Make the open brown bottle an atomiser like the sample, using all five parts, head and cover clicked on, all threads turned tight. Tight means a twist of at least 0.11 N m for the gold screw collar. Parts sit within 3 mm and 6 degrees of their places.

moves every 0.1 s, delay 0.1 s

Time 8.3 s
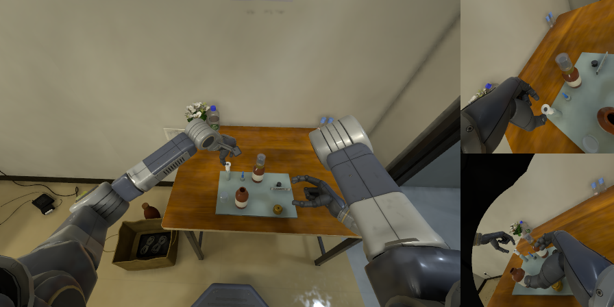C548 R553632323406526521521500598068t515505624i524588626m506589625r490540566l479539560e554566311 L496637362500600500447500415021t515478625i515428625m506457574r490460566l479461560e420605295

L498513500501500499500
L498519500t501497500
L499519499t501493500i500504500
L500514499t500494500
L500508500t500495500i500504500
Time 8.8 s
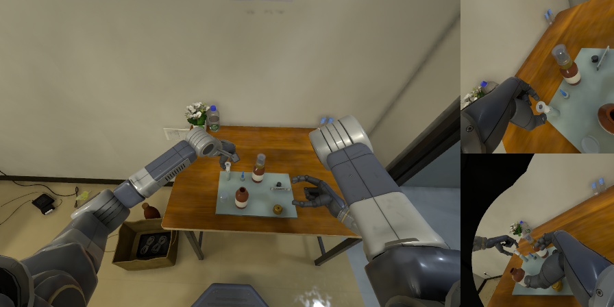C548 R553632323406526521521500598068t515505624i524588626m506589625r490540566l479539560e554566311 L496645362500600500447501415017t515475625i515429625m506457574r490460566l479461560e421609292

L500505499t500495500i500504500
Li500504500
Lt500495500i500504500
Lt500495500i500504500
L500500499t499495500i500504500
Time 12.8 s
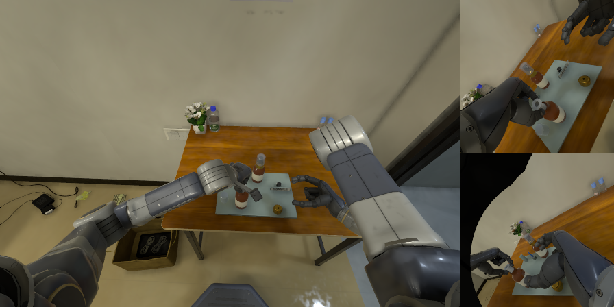C548 R553632323406526521521500598068t515505624i524588626m506589625r490540566l479539560e554566311 L509641331503600503447505415005t515466624i515437625m507455563r490457556l478458551e420614287

L499501499t500504500i500496500
L499501499t500510500i500492500m500501505r500500503l501502502
Lt500509500i500494500m500501506r500501504l500501503
Lm500500506r500502507l500502506
Lt500503500m499500506r500501504
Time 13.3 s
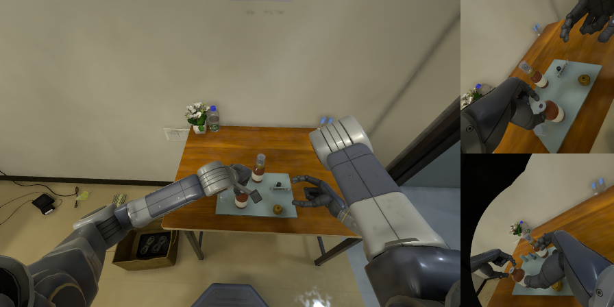C548 R553632323406526521521500598068t515505624i524588626m506589625r490540566l479539560e554566311 L509642331503600503447505415019t515476624i515429625m507456568r490458559l478460554e420615286

Lm499500505r500499503l500500503
Lm500501503r500500502l501500502
Lm500500502r500500502
L500499499
L500495499r500501501l500500501
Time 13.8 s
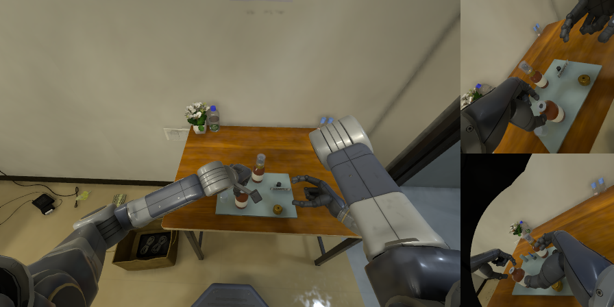C548 R553632323406526521521500598068t515505624i524588626m506589625r490540566l479539560e554566311 L509642331503600503447505415021t515478624i515428625m506457574r490459565l479461559e420614286

L500490501t500496500i499504500r500501501
L501487509t500495500i499505500r500501501
L502488519i500505500
L503495531499500501500t500496500i500506500
L504502541t500496500e510484519
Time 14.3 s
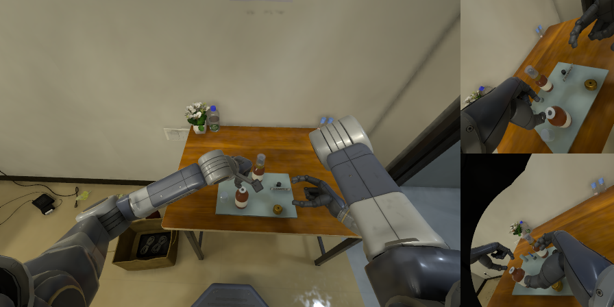C548 R553632323406526521521500598068t515505624i524588626m506589625r490540566l479539560e554566311 L510637338503600503447504415014t515473624i515433626m506456574r490460566l478461559e422611290

L505509545499501501500t500498499i500503499e511484518
L504515542499501501500t500493499i501508498m500500498r500500498l501500498e514488514
L503521532499500501500t501500500i500502500m500500501r500499500l501500500
L501524521t501497499i501504499m500500499r500500499l501500500
L500520511t500502501i500497501m500500501r500500501l500500501
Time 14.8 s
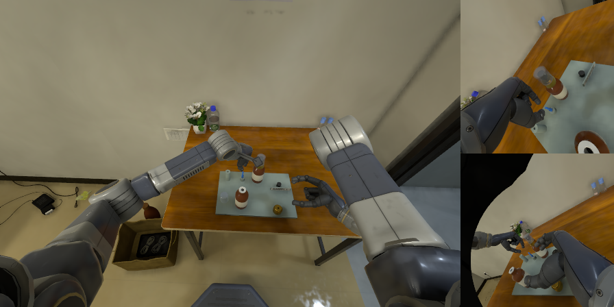C548 R553632323406526521521500598068t515505624i524588626m506589625r490540566l479539560e554566310 L512645359500600500447500415005t515468624i516440625m506457574r490460565l479461559e429605298

L500514503
L500507499500500501500
hold
hold
L499502499
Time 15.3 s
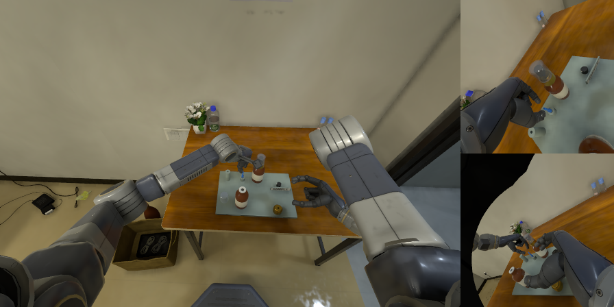C548 R553632323406526521521500598068t515505624i524588626m506589625r490540566l479539560e554567311 L512651361500600500447499415008t515470625i516438625m506456574r490460566l479461559e431606298

L498506499
L498512500501499499500
L499515500
L500512499
L500508499t500495500i500504500
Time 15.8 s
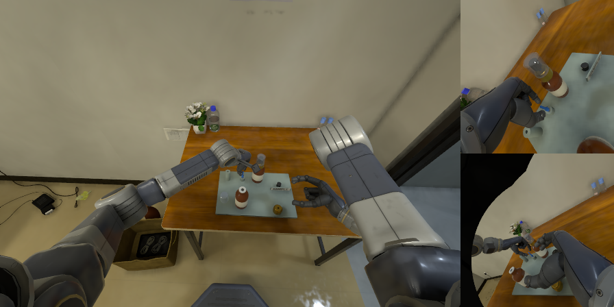C548 R553632323406526521521500598068t515505624i524588626m506589625r490540566l479539560e554567311 L512656361500600500447500415008t515470625i516438625m506456574r490460566l479461559e431608296

L500505499t500494500i500505500
L500503499t500494500i500505500
L499501499t500495500i501505500
Lt500495500i501505500
Lt500495500i501506500
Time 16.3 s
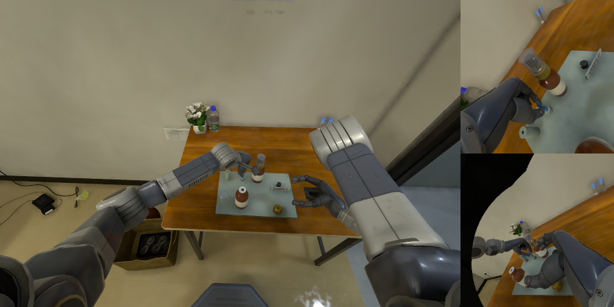C548 R553632323406526521521500598068t515505624i524588626m506589625r490540566l479539560e554567311 L512659361500600501447501415000t515463625i516444626m506456574r490460566l479461559e431609296

Lt500496498i500504498
Lt501492497i501508497m500500497r500500498l500500498
Lt501491496i501508496r500500497
L500498499t501490497i502509497m500500497r500500497l501500497
L500494499m500500497r500500497
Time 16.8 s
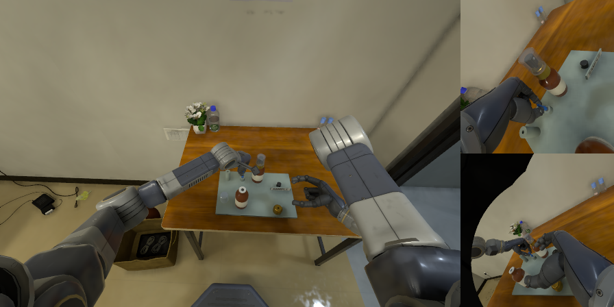C548 R553632323406526521521500598068t515505624i524588626m506589625r490540566l479539560e554566311 L512659361500600500447501415000t515461624i516445625m506456571r490460563l479461558e431609296

L500487499m500500497r500500497l501499498e498493506
L499476498t501492497m500500497r500500497l500500498
L499466497
L499458494m500500497r500499497l500500498
L499454490
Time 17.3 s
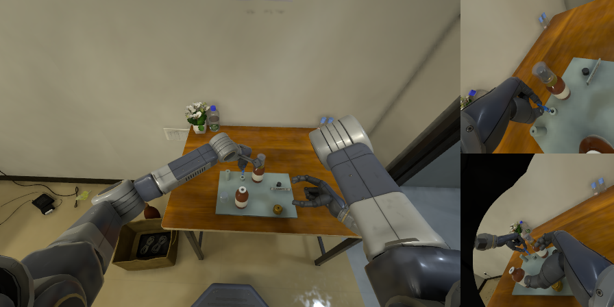C548 R553632323406526521521500598068t515505624i524588626m506589625r490540566l479539560e554566311 L512646361501600501447501415000t515461624i517445626m506456567r490460560l479461554e430606298

L498456481m500500497r500499498l500499498e494485508
L497462472e491488505
L496476462m500499498r499499499l500499499e491498498
L496489455e491507492
L496499456e492511490
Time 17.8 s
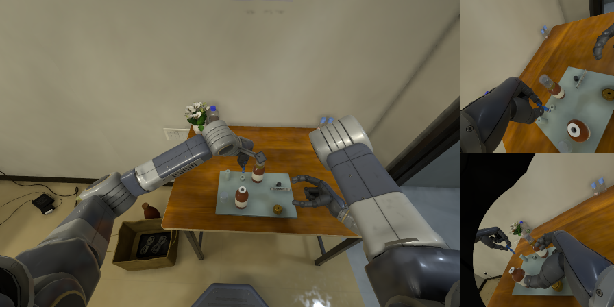C548 R553632323406526521521500598068t515505624i524588626m506589625r490540566l479539560e554566311 L510627346501600501447501415000t515461624i517445626m506456563r490458557l478459552e425601300

L497504463r500499499l500499499
L498507475
L499507486
L500504494
L500501498
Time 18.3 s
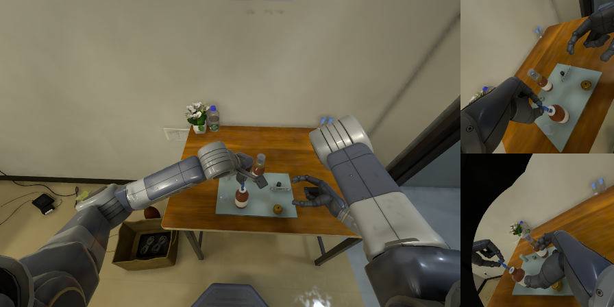C548 R553632323406526521521500598068t515505624i524588626m506589625r490540566l479539560e554566311 L509629332501600501447501415000t515461624i517445626m506455563r490458556l478458551e422606295

hold
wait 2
L498502499502500498500
L497505499505500496500
L498506499504500496500
L499505499502500498500t501494498i500507497
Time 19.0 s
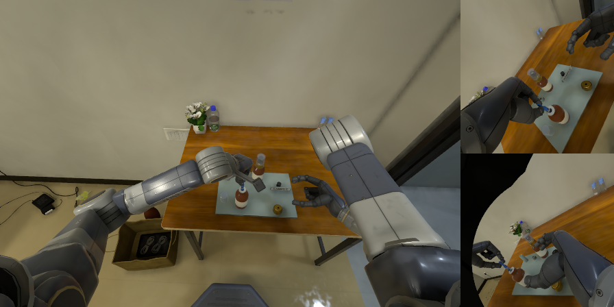C548 R553632323406526521521500598068t515505624i524588626m506589625r490540566l479539560e554566311 L509631332503600504447505415000t515461624i517445626m506455563r490457556l478458551e421608292

Lt500498499i500502499
Lt500501500i500499500
Lt500502500i501498500
Lt500503500i500497500
Lt500504500i500496500
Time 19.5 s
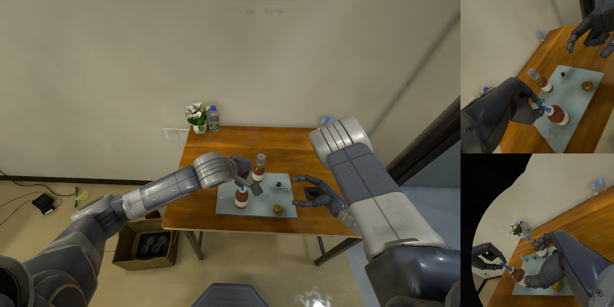C548 R553632323406526521521500598068t515505624i524588626m506589625r490540566l479539560e554566311 L509632332505600506447507415000t515463624i517443626m506455563r490457556l478458551e420610290

Lt500508500i499490500m500502503r500500503l501502502
Lt500507500i499492500m500503505r500501504l500501503
Lt500505500i499495500m500501507r500502507l501502505
Lr500500504l500501503
Li499500500m500500503r500500503
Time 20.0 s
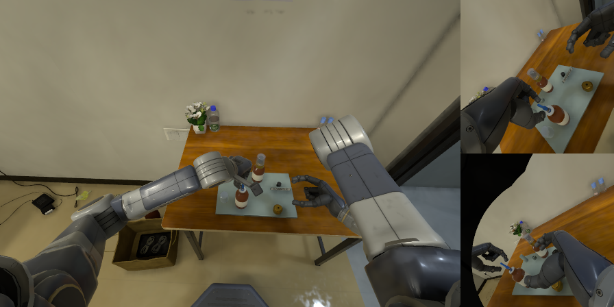C548 R553632323406526521521500598068t515505624i524588626m506589625r490540566l479539560e554566311 L509632332505600506448507415010t515471624i516434626m506458568r490459561l478460554e420610290

L500496499t500501500m500500502r500500502l500500502
L500491500498500502500m500500502r500500502
L501485501495500504500m500500502r500500502
L502482502493500506500m500499502l501500502
L506488507490500509500r500501501
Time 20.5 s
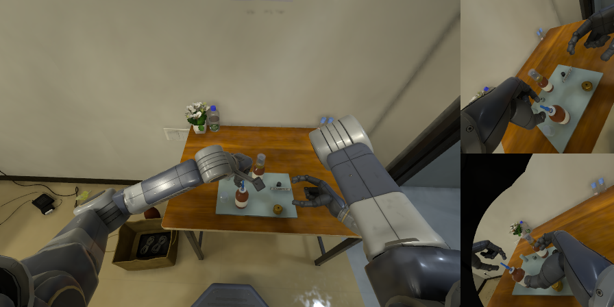C548 R553632323406526521521500598068t515505624i524588626m506589625r490540566l479539560e554566311 L509629332502600502447503415012t515473624i515433626m506458572r490459565l478461558e422607294

L510497510489500510500m500499501e525474525
L509501509491500508500
L505501505494500505500
L501500501
hold
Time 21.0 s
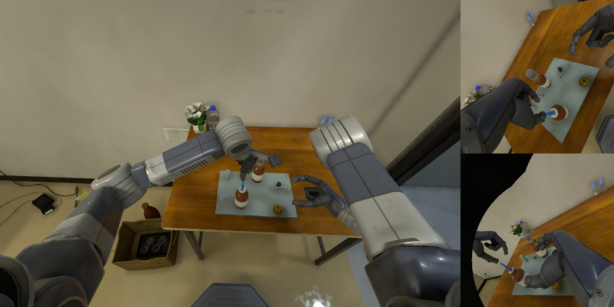C548 R553632323406526521521500598068t515505624i524588626m506589625r490540566l479539560e553566310 L512626336487598485449480417012t515473624i515434626m507457574r490460566l479461559e432596304

hold
L500500499
hold
hold
hold
hold
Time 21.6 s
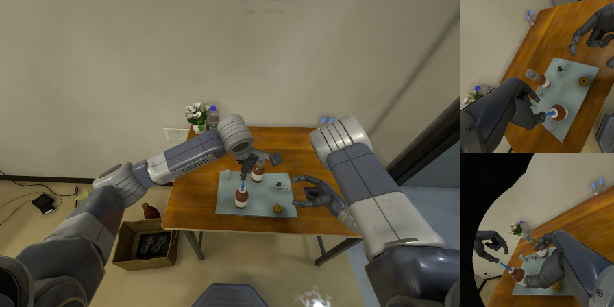C548 R553632323406526521521500598068t515505624i524588626m506589625r490540566l479539560e554566311 L512626336487598485449480416012t515473624i515434626m507457574r490460566l479461559e433596305

hold
L499503499
L499507498
L499508499
L500508499
L500510499
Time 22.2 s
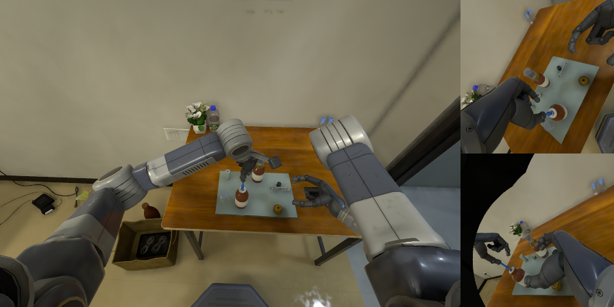C548 R553632323406526521521500598068t515505624i524588626m506589625r490540566l479539560e554566311 L512629336487598485449480416013t515473624i515434626m507457574r490460566l479461559e432597304

L499514499
L499516499
L499517499
L499516499
L499514499
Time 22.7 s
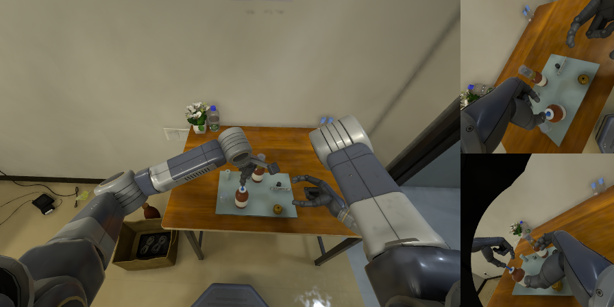C548 R553632323406526521521500598068t515505624i524588626m506589625r490540566l479539560e554566311 L513635336487598485449480416013t515473624i515434626m507457574r490460566l479461559e432601302

Lt501499501
Lt501498501
L498510499t502498501
hold
R501500500 L498509498
